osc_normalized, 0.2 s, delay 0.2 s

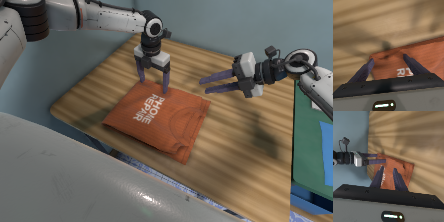R 560 63 911, 2 79 -61, -1 -61 -79, 34. L 564 283 824, 1 3 -100, -13 -99 -3, 109. Base. Head 24 54. Camera 136 29 1314, 53 24 -81, 41 -91 0

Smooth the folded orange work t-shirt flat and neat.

[0.000, 0.000, 0.000, 0.000, 0.000, 0.000, 0.47, 0.004, 0.023, -0.001, 0.003, 0.000, 0.000, -0.90, 0.000, 0.000, 0.000, 0.000, 0.000]
